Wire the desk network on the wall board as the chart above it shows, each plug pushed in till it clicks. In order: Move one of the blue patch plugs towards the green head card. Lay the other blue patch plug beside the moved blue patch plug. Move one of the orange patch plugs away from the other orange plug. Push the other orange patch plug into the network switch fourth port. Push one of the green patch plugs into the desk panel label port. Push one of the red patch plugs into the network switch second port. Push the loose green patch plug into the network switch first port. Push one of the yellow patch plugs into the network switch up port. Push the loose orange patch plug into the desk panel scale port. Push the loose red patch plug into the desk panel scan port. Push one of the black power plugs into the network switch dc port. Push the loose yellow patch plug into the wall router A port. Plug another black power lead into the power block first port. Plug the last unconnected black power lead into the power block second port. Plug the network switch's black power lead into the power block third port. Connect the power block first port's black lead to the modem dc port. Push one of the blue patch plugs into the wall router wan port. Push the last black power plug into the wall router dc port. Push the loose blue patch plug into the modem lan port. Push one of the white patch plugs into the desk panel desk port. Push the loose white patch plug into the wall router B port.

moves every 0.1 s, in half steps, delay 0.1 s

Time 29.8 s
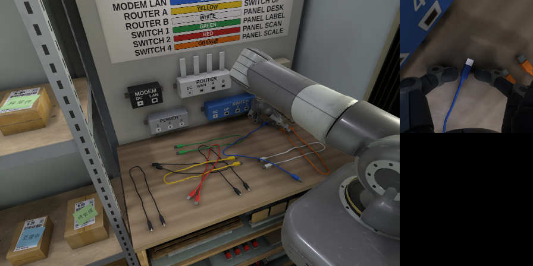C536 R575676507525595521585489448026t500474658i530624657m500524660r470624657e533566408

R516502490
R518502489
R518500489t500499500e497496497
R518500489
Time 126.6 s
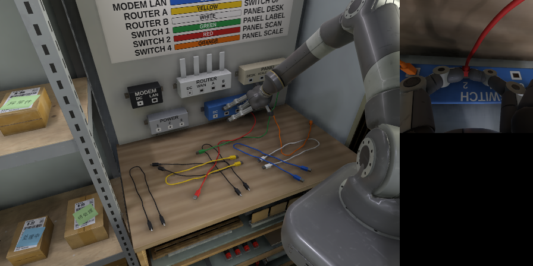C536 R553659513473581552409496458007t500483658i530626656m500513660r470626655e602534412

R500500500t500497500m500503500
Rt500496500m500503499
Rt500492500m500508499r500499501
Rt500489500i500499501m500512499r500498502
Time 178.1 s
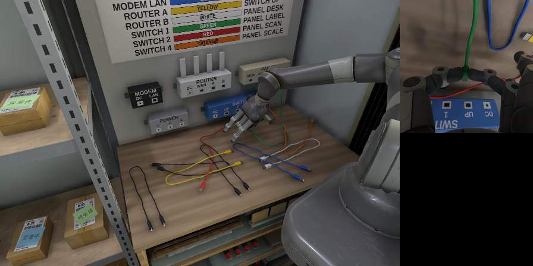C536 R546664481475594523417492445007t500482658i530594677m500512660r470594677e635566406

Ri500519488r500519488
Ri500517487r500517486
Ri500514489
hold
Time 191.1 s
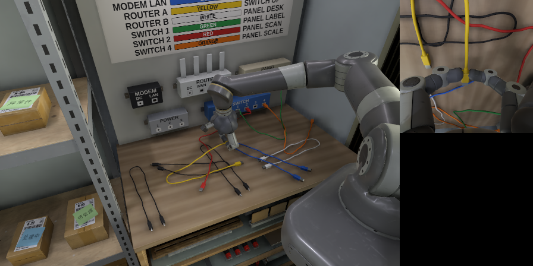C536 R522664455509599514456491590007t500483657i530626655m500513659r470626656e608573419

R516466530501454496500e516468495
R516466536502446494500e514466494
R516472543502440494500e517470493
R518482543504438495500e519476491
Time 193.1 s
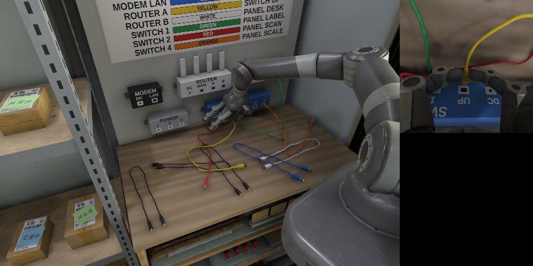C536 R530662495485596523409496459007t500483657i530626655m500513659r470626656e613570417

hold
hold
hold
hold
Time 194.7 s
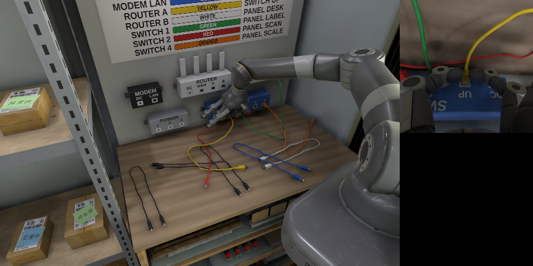C536 R528661500483594529409496459007t500483657i530626655m500513659r470626656e611571418

R498494506527502513500
R499494504527502513500
R499494504526500512500e544528480
R498496506517498507500
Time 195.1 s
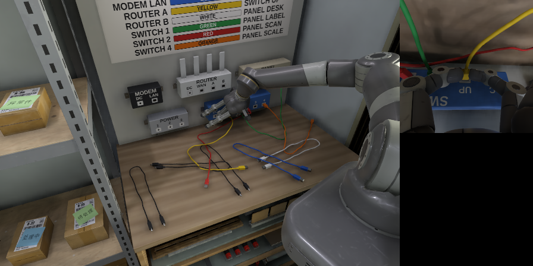C536 R528660501476585547408496460007t500483657i530626655m500513659r470626656e621573414

R497496510
hold
hold
hold
R495500511
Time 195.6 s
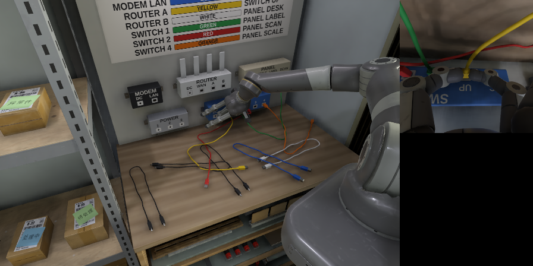C536 R528660502474582551409496459007t500483657i530626655m500514659r470626656e624576413

R493502517
R492502518
R492500518
R492500518
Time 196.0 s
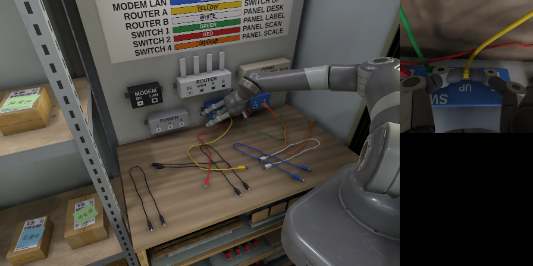C536 R527660503474582551409496459007t500483657i530626655m500514659r470626656e623577413

hold
R494502519
R495502517
R498502508
R501500498
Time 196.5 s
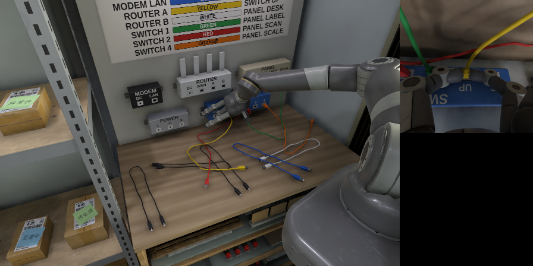C536 R527660503474582551409496460007t500483657i530626655m500514659r470626656e622577413

R501500496
R501500496
hold
hold
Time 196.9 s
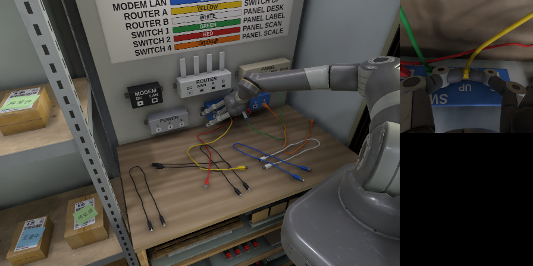C536 R527660503474582551409497459007t500483657i530626655m500514659r470626656e623576413

Rt500510494m500483491
Rt500499500m500499500
Rt500498500m500501500
Rt500497500m500502500
Rt500497499m500503499
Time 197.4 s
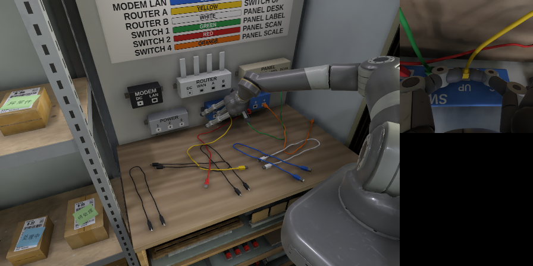C536 R527660502474582551409497459010t500481657i530626655m500515660r470626656e623576413

Rt500492500m500508500
Rt500489501i500499501m500510500r500499501
Rt500489501m500507500
Rt500490502m500503500
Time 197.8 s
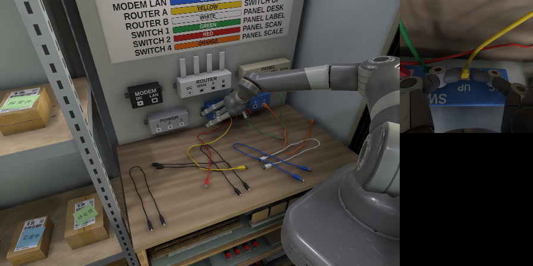C536 R527660502474582551409497459021t500477656i530626655m500522660r470626656e623576413

Rt500491502i500499501
hold
Rt500492502
Rt500493503
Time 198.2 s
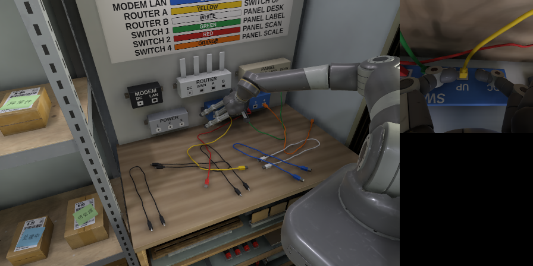C536 R526660502474582551409497459029t500473656i530625656m500525660r470625657e623576413

R507500504t500493503
R510498503
R510496501499500502500
R513488492
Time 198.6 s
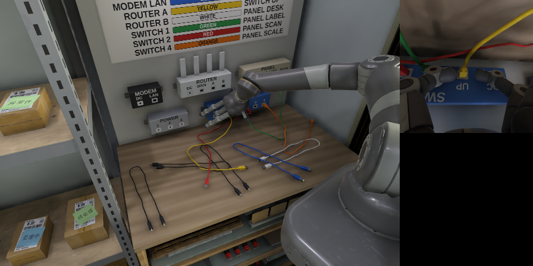C536 R526659502474582551409497459031t500471658i530625657m500525660r470625657e623575413

R515478478t500495502e527488487
R519466460t500499501e540482479
R524454445t500505499e546468474
R535456434500504500500t500506498e552464468
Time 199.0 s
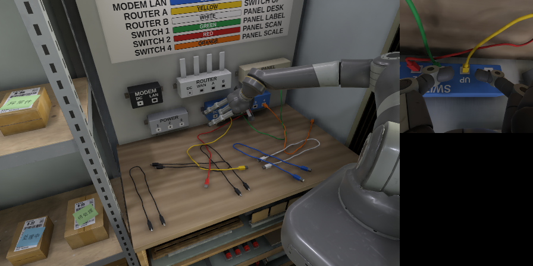C536 R531653495474582552409496459035t500466660i530625657m500525660r470625657e629572410

R549464429498508499500e556462461
R563476427498512499500t500503499e563468453
R575482429496516501500e565474447
R583488429496518501500e565476441
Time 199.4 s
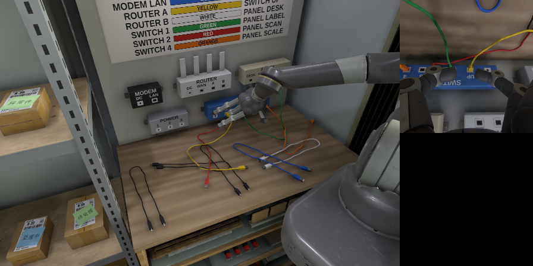C536 R542646479477582553406496466030t500472658i530625657m500525660r470625657e642564401

R587494431496520499500e561478437
R586494433496520499500e558480434
R585494434496520499500e555478431
R588496446496524499500e548480433
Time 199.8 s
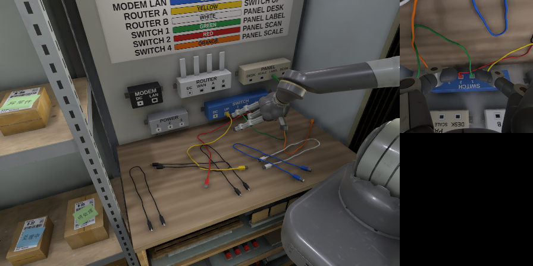C536 R562644464485583554402495480029t500472658i530625657m500525660r470625657e656560387

R592496466496528501500e541482435
R595498492496532501500e531486447
R598500516494536500500e519494466
R601500532494538500500e514496475
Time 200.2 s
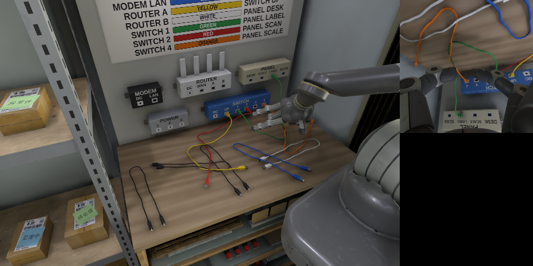C536 R583643459496584554400494502029t500472658i530625657m500525660r470625657e666557373

R601502538496538501500e507494483
R603502540496540501500e505498489
R601500540495540503500e504504493
R600502542497540501500e500502500
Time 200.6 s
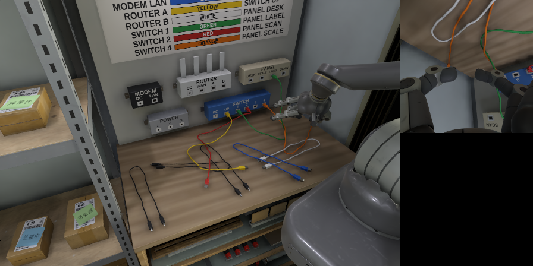C536 R606643467510586550406493532029t500472658i530625657m500525660r470625657e668557368

R596508542497538501500e498504506
R587512544497536501500e496512513
R582518545497534501500e491516522
R574522544499532502500e491518522
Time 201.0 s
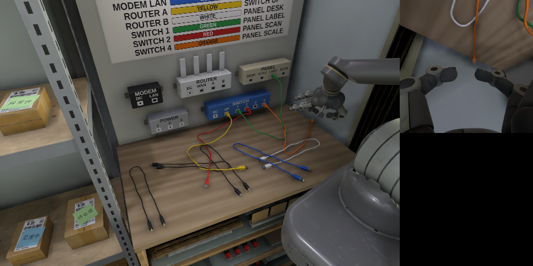C536 R627645477522588543419492558029t500472658i530625657m500525660r470625657e668559369

R565520539499528502500e492520520
R551514531499522502500e492518518
R535510521500514500500
R519506512501508498500
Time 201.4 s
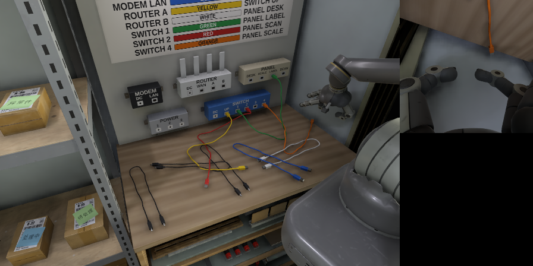C536 R641649484528589537432491573029t500472658i530625657m500525660r470625657e666563374

hold
R500498500
hold
hold
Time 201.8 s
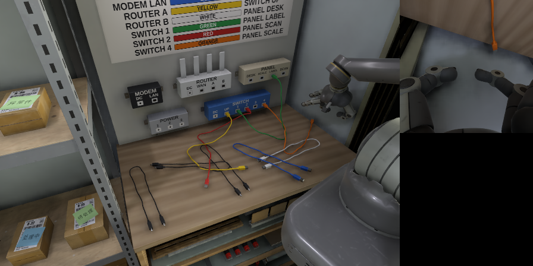C536 R642650485529589536434491575029t500472658i530625657m500525660r470625657e665563375

R495508509
R490518520
R482532532500498500500
R476540543e475536540
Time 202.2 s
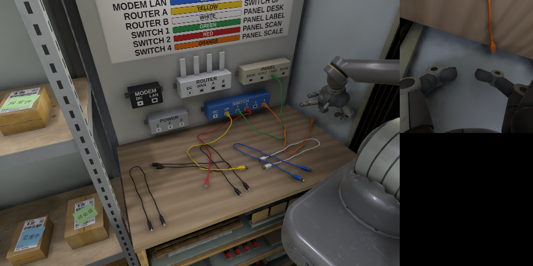C536 R641653489529589536434491574029t500472658i530625657m500525660r470625657e664564377

R474544549
R472546548500498500500
R472546548
R475546547502498501500e465542537
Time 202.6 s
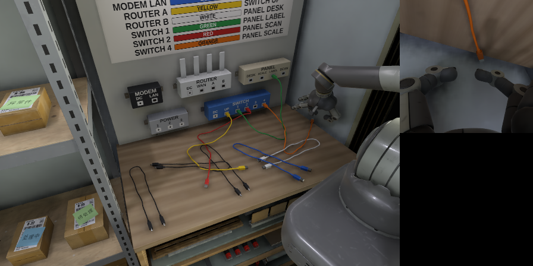C536 R635663499528589536433492574029t500472658i530625657m500525660r470625657e657572388

R482546543502498501500e470546528
R492546533
R498538520
R501528509
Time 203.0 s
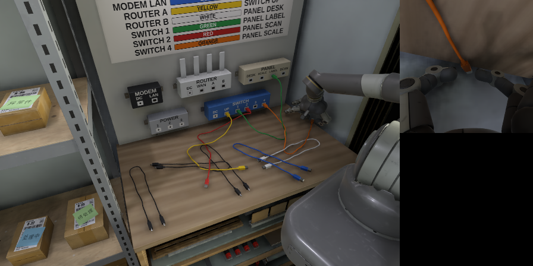C536 R632673508528589536432492573029t500472658i530625657m500525660r470625657e649581395

R503520503
R502512501
hold
Rt500500501
hold
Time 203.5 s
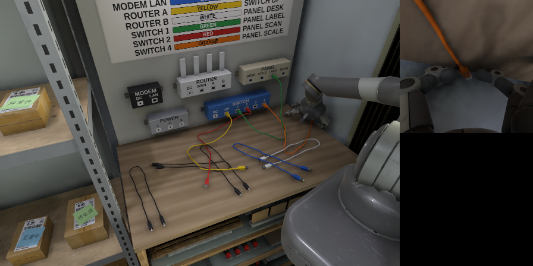C536 R633676509528589536432492573028t500473657i530625657m500525660r470625657e648583397

Rt500500502
Rt500503501m500496500
Rt500504501m500495500
Rm500495500
Rt500503501m500495500
Rt500503501m500495500
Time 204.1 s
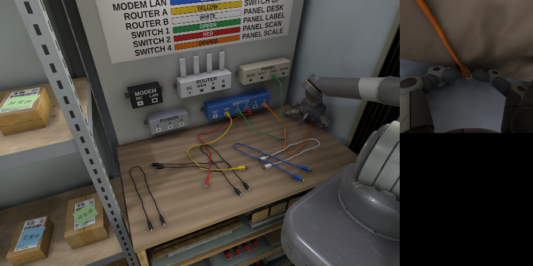C536 R633676508528589536432492573020t500476657i530625657m500520660r470625657e648583396

Rm500495500
Rt500503500m500495500
Rt500504500m500495500
Rt500502499i500499501m500495497r500499501
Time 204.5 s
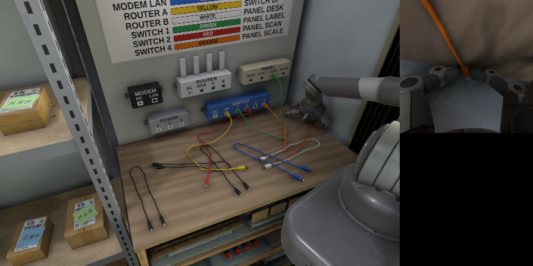C536 R633676509528589536432492573013t500479657i530625657m500515660r470625657e648583396

Rt500510495i500494505m500483489r500494505
Rt500516490i500493506m500473480r500493506
Rt500518489i500493506m500472479r500492506
Rt500520489i500492506m500471480r500492506
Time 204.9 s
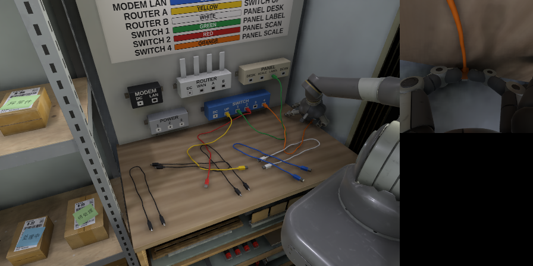C536 R632677509528589537432491573008t500481656i530621660m500512658r470619661e648584396

R499496496r500492506
R500488492i500492506r500492505
R507478479i500492506m500470478r500492505
R511470464t500517490i500492505m500471480r500492505e530478472
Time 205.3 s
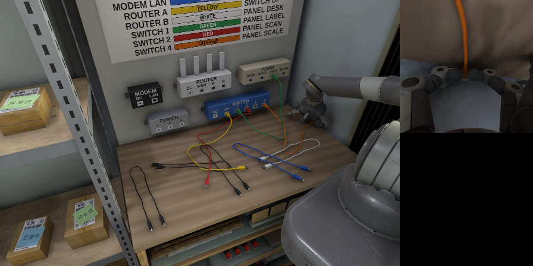C536 R632675507528589537432491573007t500482657i530614665m500512659r470609668e649583396

R521470446t500514492i500492505m500476484r500492505e543476457
R529472436t500511494i500492505m500481488r500492505e548474448
R530474432t500510494i500492505m500483489r500491504e550474442
R526474437t500512493i500492505m500480487r500493503
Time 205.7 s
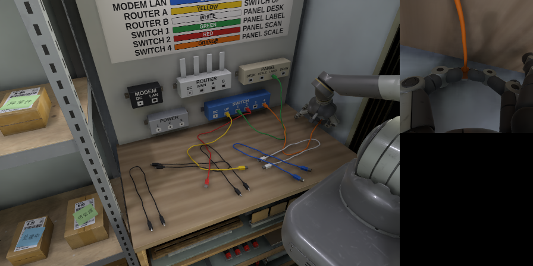C536 R638668495528588537432491573007t500482657i530605671m500512660r470600674e658577386

R520484450t500514492i500493504m500477485e526466462
R514486469t500516490i500496502m500474481r500498501e513456479
R507496485m500474482r500498501
R501498496t500513493i500497501m500479487r500495502
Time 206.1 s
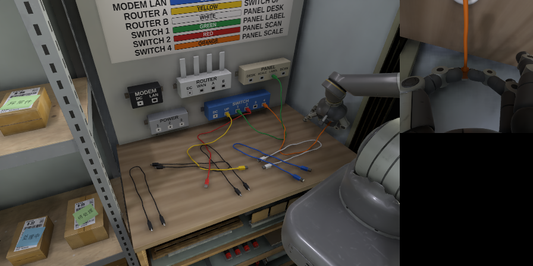C536 R642665485528588537432491573007t500482657i530597676m500512659r470594676e664569377

Rt500509495i500496502m500484490r500494502
Rt500508496i500497501m500486492r500498501
Ri500508495r500509496
Ri500520489r500520490
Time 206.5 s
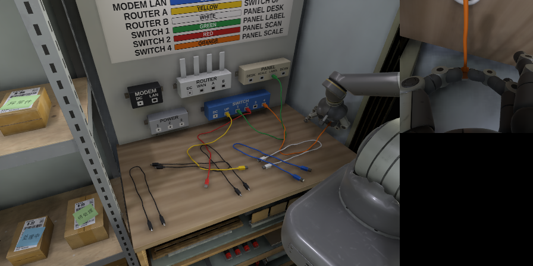C536 R642665485528589537432491573007t500481657i530594677m500512660r470590678e664569377

Ri500519489r500520489
Ri500519487r500519488
Ri500514489r500517487
Ri500512490r500513490
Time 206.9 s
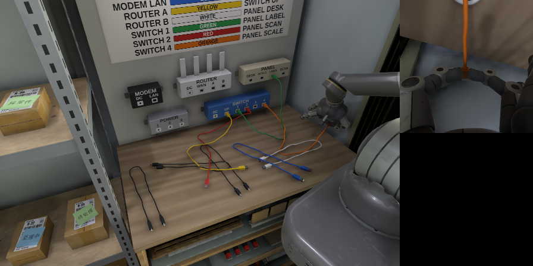C536 R642665485528589537432491573007t500481657i530617664m500512660r470614665e664569377

Rr500509493
hold
Ri500503497r500503498
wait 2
R494486500500496500500
